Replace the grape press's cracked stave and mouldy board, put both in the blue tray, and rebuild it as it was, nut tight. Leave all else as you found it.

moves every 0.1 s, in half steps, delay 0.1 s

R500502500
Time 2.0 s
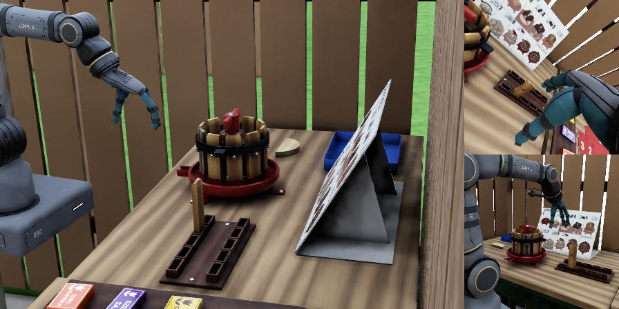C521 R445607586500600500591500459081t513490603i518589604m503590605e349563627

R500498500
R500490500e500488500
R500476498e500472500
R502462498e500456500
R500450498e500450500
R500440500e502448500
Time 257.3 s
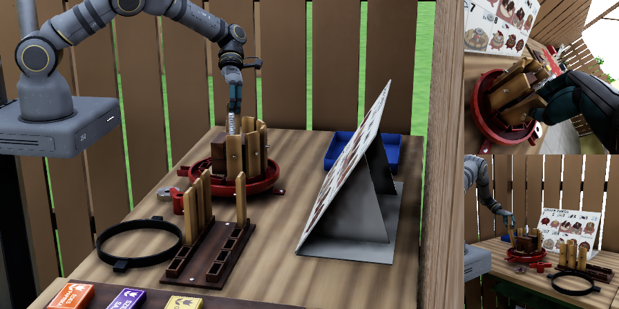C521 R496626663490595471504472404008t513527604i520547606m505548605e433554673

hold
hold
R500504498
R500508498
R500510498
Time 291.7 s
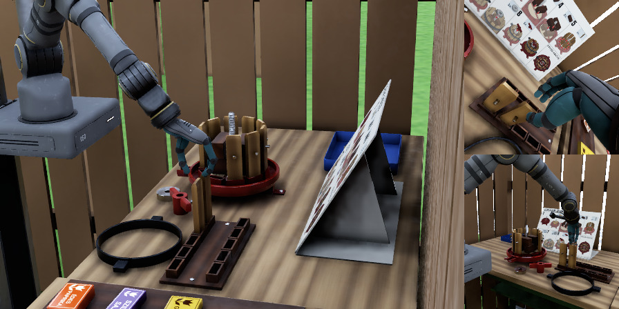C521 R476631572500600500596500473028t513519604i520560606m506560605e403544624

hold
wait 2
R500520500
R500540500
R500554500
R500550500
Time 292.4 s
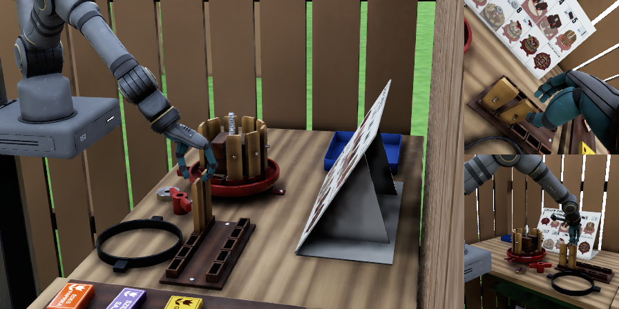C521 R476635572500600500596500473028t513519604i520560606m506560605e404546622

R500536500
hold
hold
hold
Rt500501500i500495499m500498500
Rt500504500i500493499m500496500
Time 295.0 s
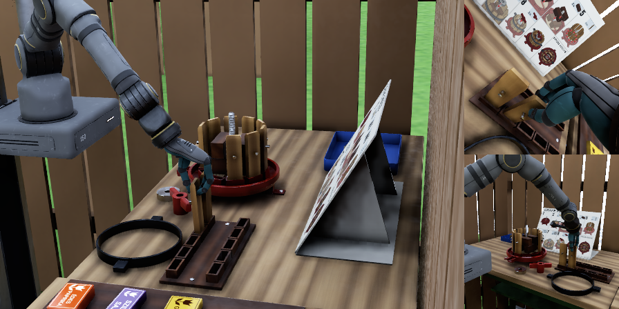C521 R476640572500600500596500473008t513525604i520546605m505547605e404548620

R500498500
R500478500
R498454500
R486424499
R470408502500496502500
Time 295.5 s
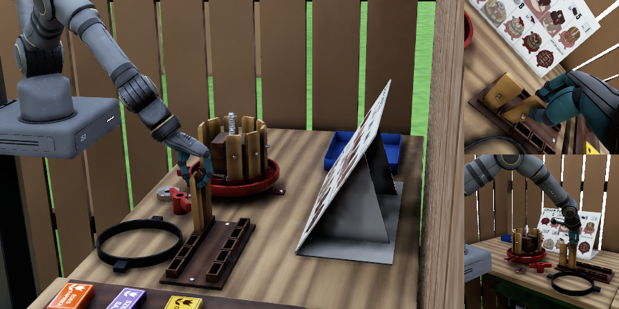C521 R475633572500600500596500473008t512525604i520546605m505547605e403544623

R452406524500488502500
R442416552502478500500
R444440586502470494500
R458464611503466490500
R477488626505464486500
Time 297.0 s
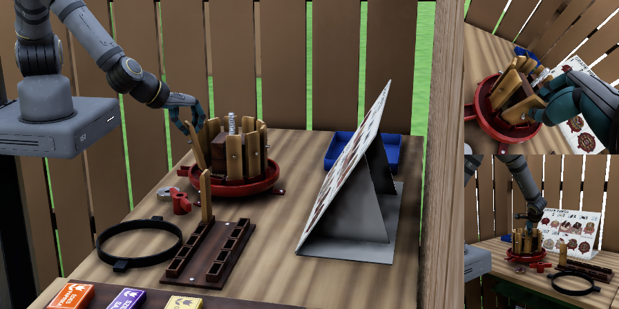C521 R471626627521596519591474532008t513526604i520546605m506547605e388533629

hold
hold
R504506500504504502500
R508508501506510504500
R508510501506510504500
R504510500
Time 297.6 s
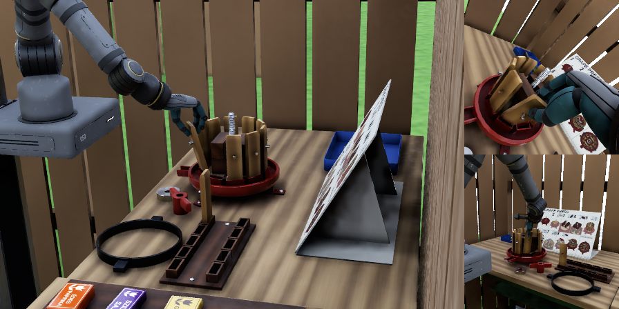C521 R472627627520596521593475527008t513526604i520546605m506547605e389534628

R497510492
R495508488500500502500
R502506494494500506500
R513506507487500515500
R526510522480500524500
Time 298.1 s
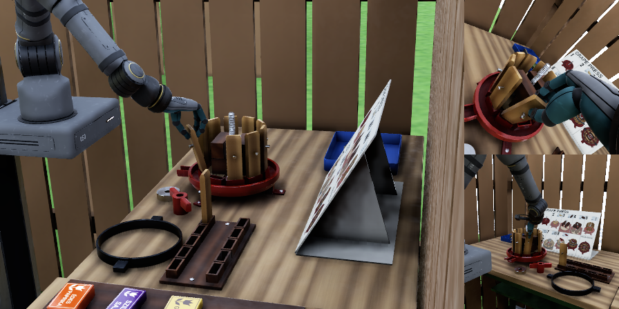C521 R473628626516597518594479527008t513526604i520546605m506547605e390534629

R530512528476500528500
R526510522481500519500
R513504511
hold
hold
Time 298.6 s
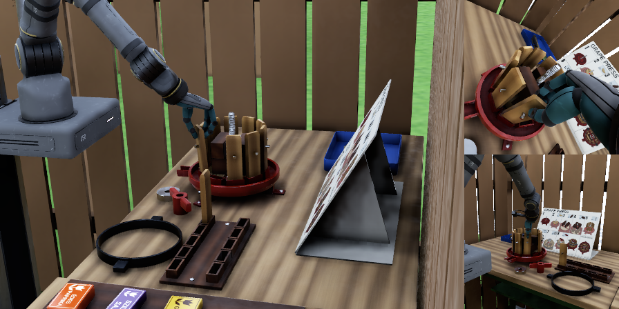C521 R476630630504600507596494529008t513526604i520546605m506547605e397532636

hold
R507510508494500506500
R513516513491500511500
R513520513
R506516506496500504500
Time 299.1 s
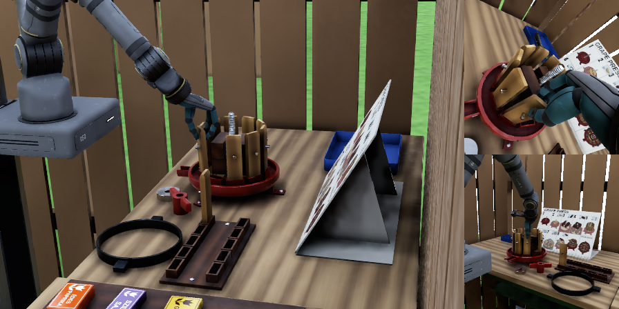C521 R478631631499600503596500529008t513526604i520546605m506547605e400532637

R502512500
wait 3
Rt501505499m500499500
Rt500502500i500499500
Rt500499500i500501500m500501500
Rt500499500i500501500m500501500
Rt500498500i500502500m500502500
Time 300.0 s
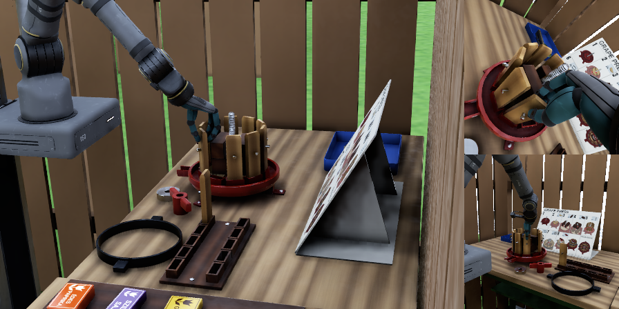C521 R478633631499600503596500529011t513524604i520547605m506548605e400532637

Rt500498500i500503500m500503500
Rt500495500i500507500m500508500
Rt500494500i500511500m500510500
Rt500496500
Rt500499500
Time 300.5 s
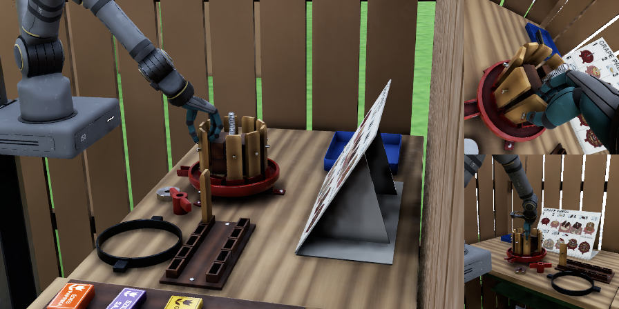C521 R478633631499600503596500529026t513518604i520557605m506558605e400532637

hold
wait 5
R500498500
R500476500
R500450498
R500428494498502500500
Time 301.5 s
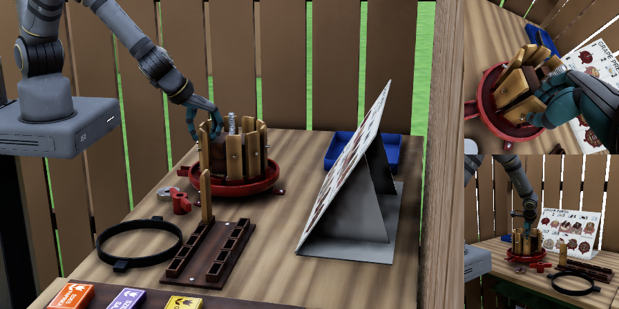C521 R478629631499600503596500529028t513519604i520559605m506559605e399530639

R499424486498506500500
R501450464498514500500
R502486438498522500500
R501522408498532500500
R502540386498538498500
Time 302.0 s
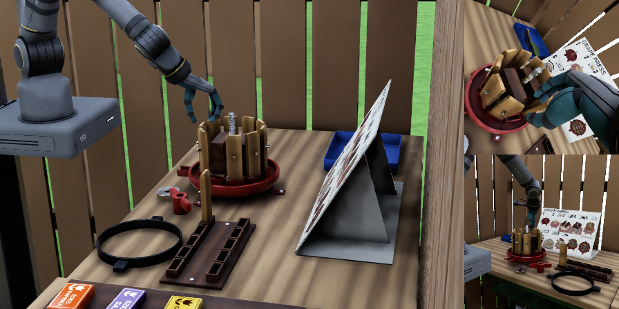C521 R478620622499600501598501517028t513519604i520559605m506559605e397528643

R503544373498544498500
R503542369498544498500
R503538369498544498500
R503532375498542500500
R505526397498536500500
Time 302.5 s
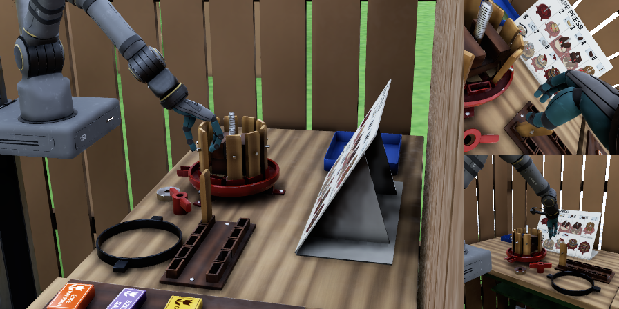C521 R479628594500600501599500484028t513519604i520559605m506559605e402536633

R505520427498526500500
R503514460
R501508482498506500500
hold
hold
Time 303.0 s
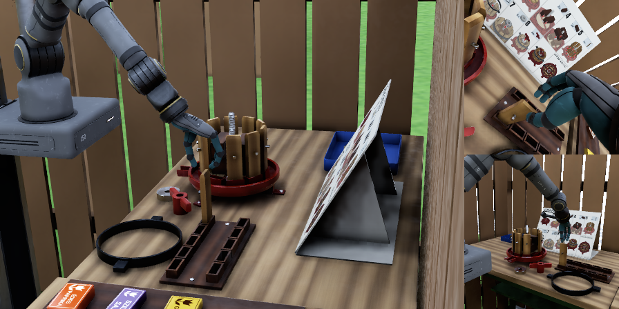C521 R479631584500600500596500473028t513519604i520559605m506559605e405539630

hold
R502522502
R502542502
R502554500
R500550500
R500534500
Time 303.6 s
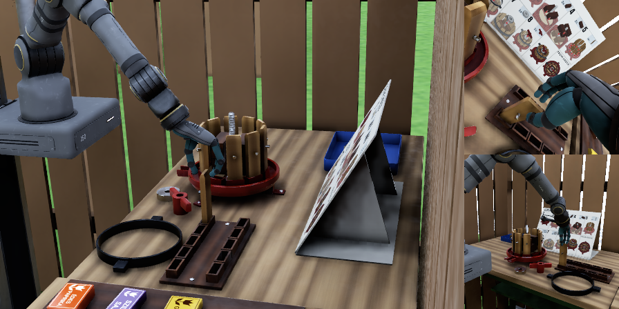C521 R480637584500600500596500473028t513519604i520559605m506559605e406543626

hold
hold
hold
Rt500503500i500497500m500498500
Rt500505500i500495500m500495500
Ri500494500
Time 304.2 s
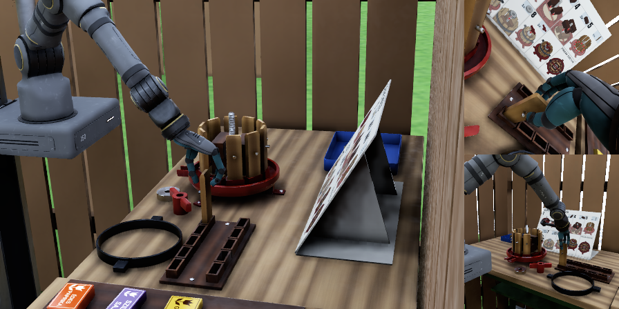C521 R480640584500600500596500473024t513521604i520557605m506557605e406544625

Rt500504500i500494500m500495500
Rt500503500i500494500m500495500
Rt500503500i499494500m500495500
Rt500503500i499494500m500495500
Rt500504500i500494500m500495500
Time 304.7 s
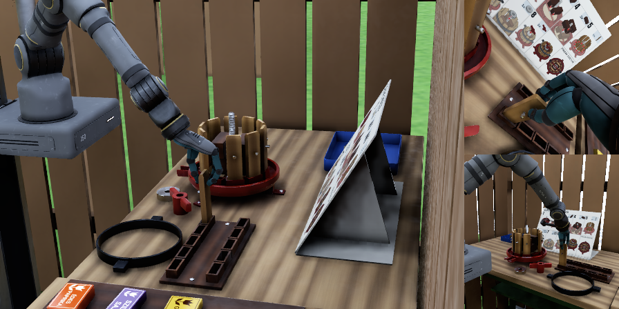C521 R480640584500600500596500473011t513525604i520548606m506550605e406544625

Rt500499500i500499499m500495500
Rm500495500
Rt500505499i499496499m499499499
Rt501511497i499494498m499499498
Ri499494499
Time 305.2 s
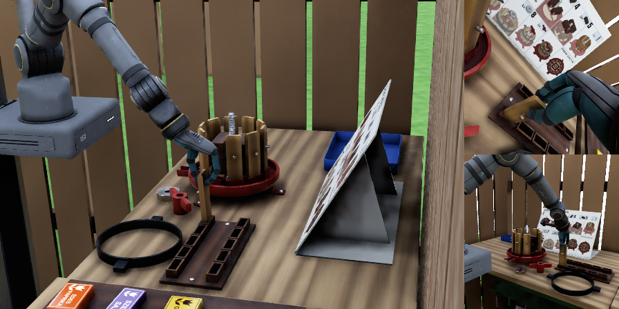C521 R480640584500600500596500473009t513525605i520546606m505547605e406544625

Rm500498499
Rt501508498m500497499
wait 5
R500500500
R500478500
R500454500502498500500
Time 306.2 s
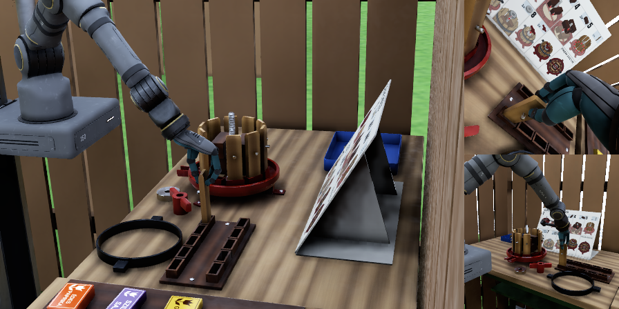C521 R480640584500600500596500473008t512526604i520546606m505547605e406543626

R500430500502484498500
R500424502502470494500
R500432504501460492500
R501450510503454492500
R504472522506452494500t502508498i499494498
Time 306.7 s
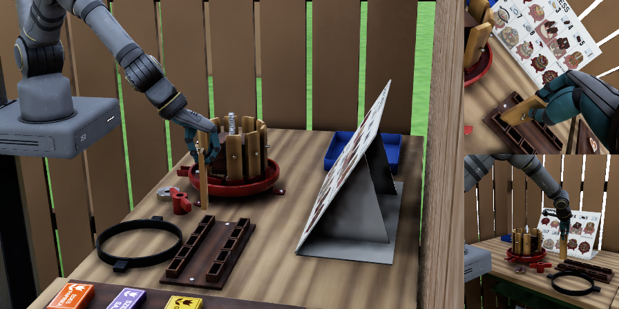C521 R480624585504600501600496494008t512526604i520546606m505547605e401539627

R505488536506452494500
R506496554506454494500
R509500568505454492500
R508504580507454491500
R508504584507454491500
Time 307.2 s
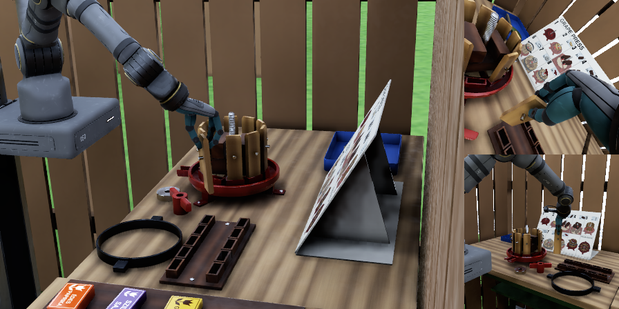C521 R481623595507600507596491526008t513526604i521545606m505547605e400541624

R506506582507454491500
R505508572509454491500i498493497
R502512558511454491500
R501512544511454491500
R500512530512454493500
